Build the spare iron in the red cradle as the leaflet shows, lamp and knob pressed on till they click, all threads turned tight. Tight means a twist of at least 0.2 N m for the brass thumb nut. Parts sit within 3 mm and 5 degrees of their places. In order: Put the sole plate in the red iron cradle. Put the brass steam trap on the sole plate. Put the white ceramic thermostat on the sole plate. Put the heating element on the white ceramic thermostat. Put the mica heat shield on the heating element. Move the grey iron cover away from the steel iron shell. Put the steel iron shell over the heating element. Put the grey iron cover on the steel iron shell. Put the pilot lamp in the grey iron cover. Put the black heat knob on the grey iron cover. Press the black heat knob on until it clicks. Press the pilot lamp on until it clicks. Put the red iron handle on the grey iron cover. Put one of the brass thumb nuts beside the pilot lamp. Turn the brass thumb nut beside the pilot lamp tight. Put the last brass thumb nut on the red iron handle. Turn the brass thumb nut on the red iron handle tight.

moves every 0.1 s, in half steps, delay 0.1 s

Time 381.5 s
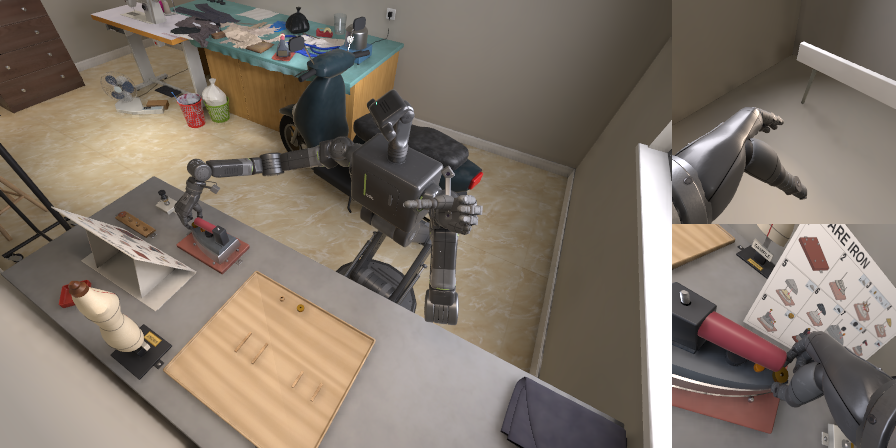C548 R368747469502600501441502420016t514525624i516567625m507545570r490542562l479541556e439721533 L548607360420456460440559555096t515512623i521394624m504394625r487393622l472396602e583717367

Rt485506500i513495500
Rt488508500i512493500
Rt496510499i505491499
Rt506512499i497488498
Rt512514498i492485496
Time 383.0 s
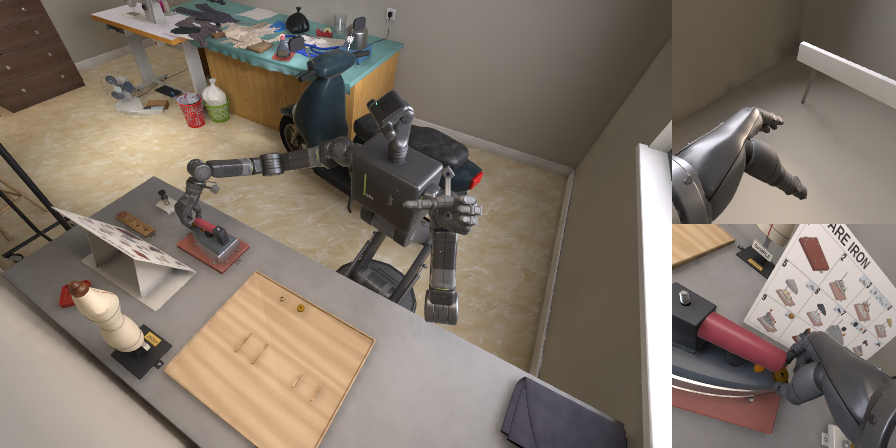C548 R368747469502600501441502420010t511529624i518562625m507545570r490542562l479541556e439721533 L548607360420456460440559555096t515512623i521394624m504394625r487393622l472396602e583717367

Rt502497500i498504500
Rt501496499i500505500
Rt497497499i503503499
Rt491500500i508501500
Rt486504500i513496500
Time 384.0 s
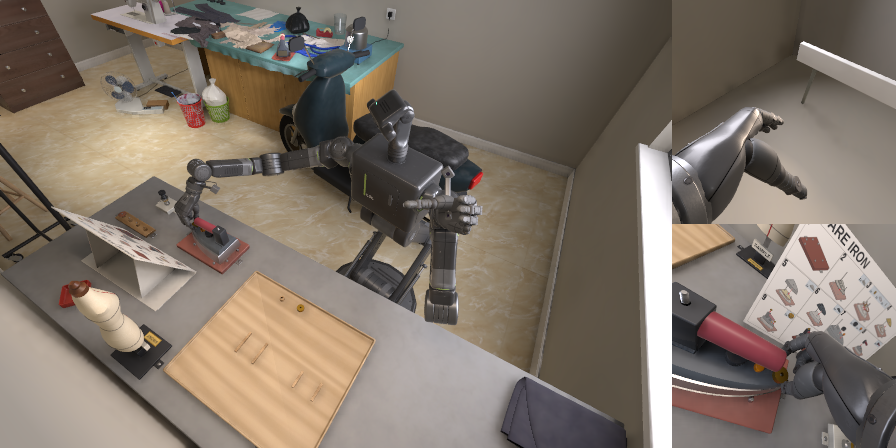C548 R368747469502600501441502420002t500534624i529558624m507545570r490542562l479541556e439721533 L548607360420456460440559555096t515512623i521394624m504394625r487393622l472396602e583717367

Rt513509499i494490497
Ri494490496
Rt513509498i494490496
Rt513510497i494490495
Rt514512496i494489495
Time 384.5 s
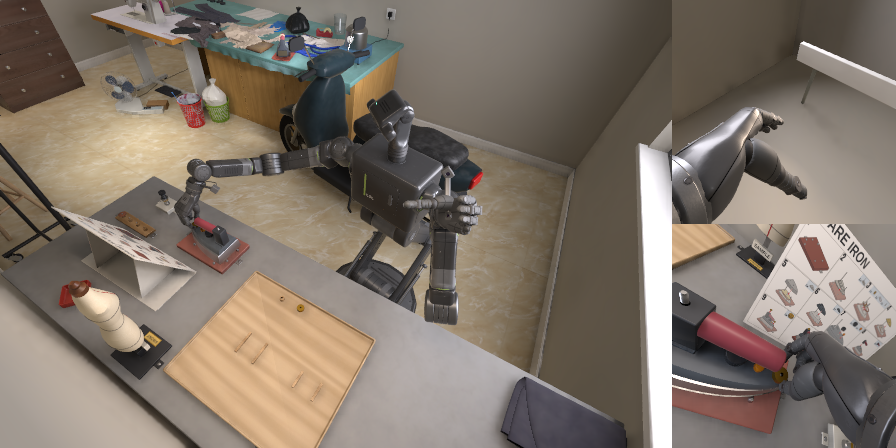C548 R368747469502600501441502420004t503532624i525559625m507545570r490542562l479541556e439721533 L548607360420456460440559555096t515512623i521394624m504394625r487393622l472396602e583717367

Rt514513496i494489495
Rt513514495
Rt512516495i497487495
R502498501i499486495
Rt503498500i497503500
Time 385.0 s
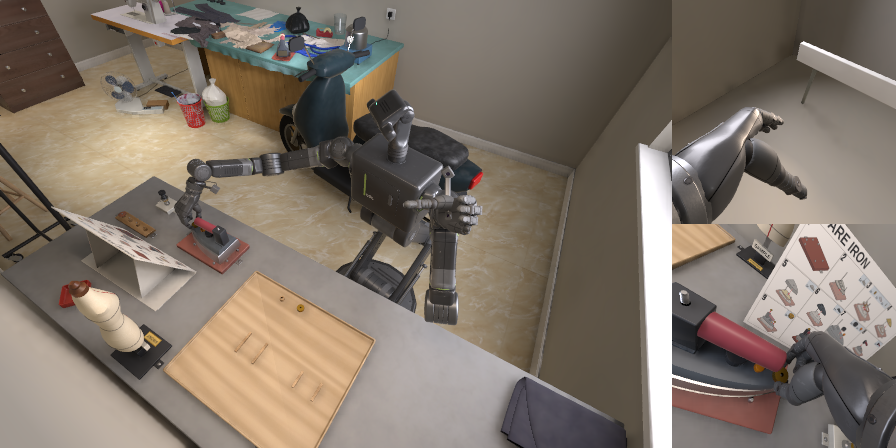C548 R368747469502600501441502420010t512529624i517563625m507545570r490542562l479541556e439721533 L548607360420456460440559555096t515512623i521394624m504394625r487393622l472396602e583717367

Rt502495500i499505500
Rt499496500i501505500
Rt494498500i506502500
Rt488502500i511498500
Rt485507500i513494500
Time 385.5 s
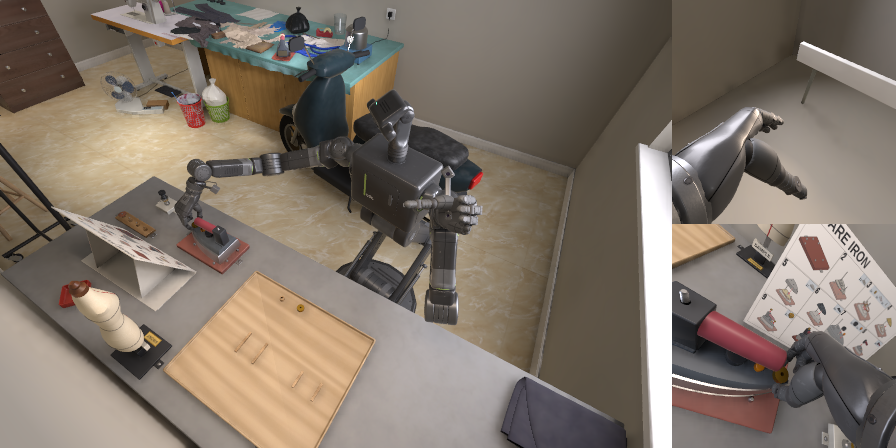C548 R368748470502600501441502420016t511525624i519568625m507545570r490542562l479541556e439721534 L548607360420456460440559555096t515512623i521394624m504394625r487393622l472396602e583717367

Rt489508500i510492500
Rt498510499i503491499
Rt508513499i496487497
Rt512515497i492485495
Rt513509499i494489496
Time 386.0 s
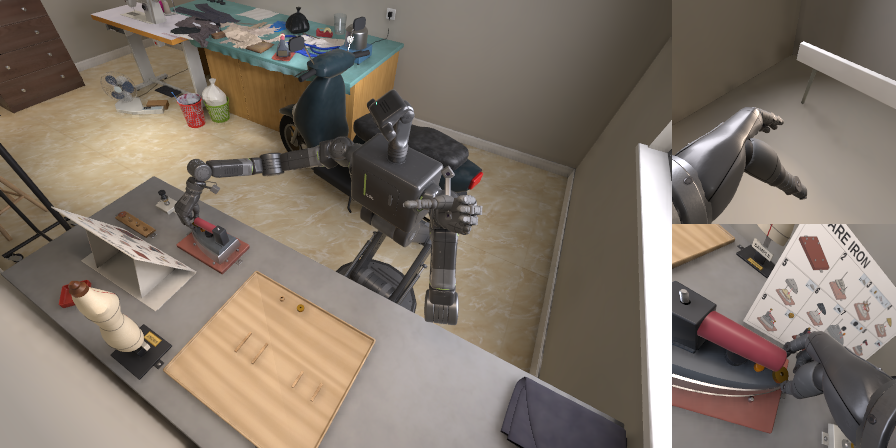C548 R368748470502600501441502420001t501534624i529557625m507545570r490542562l479541556e439721534 L548607360420456460440559555096t515512623i521394624m504394625r487393622l472396602e583717367

Ri494490496
Rt513509498i494490496
Rt513510497i493490495
Rt513511496
Rt513512496i494489495
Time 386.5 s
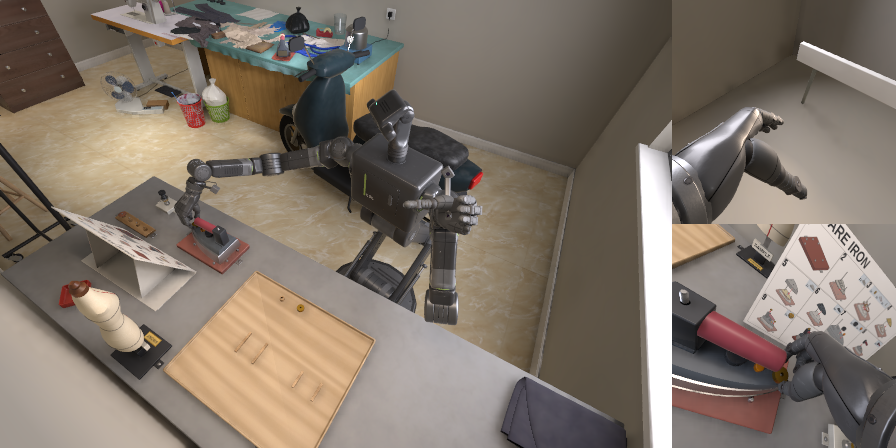C548 R368748469502600501441502420006t505532624i524560625m507545570r490542562l479541556e439721533 L548607360420456460440559555096t515512623i521394624m504394625r487393622l472396602e583717367

Rt513514495i495488495
Rt513515495
Ri498486495
Rt504499500i497502500
Rt501496500i498504500
